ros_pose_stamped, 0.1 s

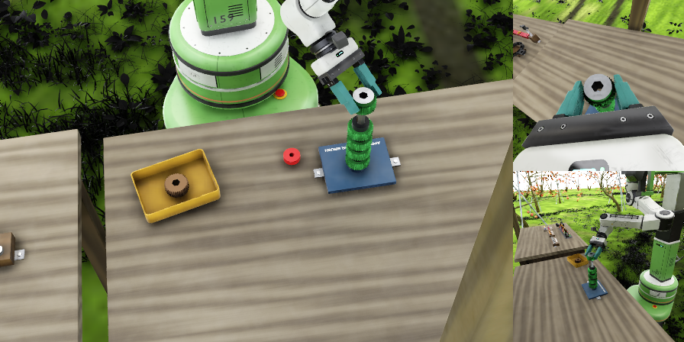R 785 204 257, 70 42 -58, 51 -86 0, 55. Base. Camera 1765 -123 1522, -56 5 -83, 18 98 -6
pose: {position: {x: 0.7854, y: 0.2042, z: 0.2575}, orientation: {x: -0.856, y: -0.235, z: -0.444, w: 0.123}}
gripper: {position: 0.0550}
base: {forward: 0.0000, left: 0.0000, turn_left: 0.000}

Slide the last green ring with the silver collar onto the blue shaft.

pose: {position: {x: 0.7855, y: 0.2043, z: 0.2469}, orientation: {x: -0.856, y: -0.235, z: -0.444, w: 0.122}}
gripper: {position: 0.0471}
base: {forward: 0.0000, left: 0.0001, turn_left: 0.000}
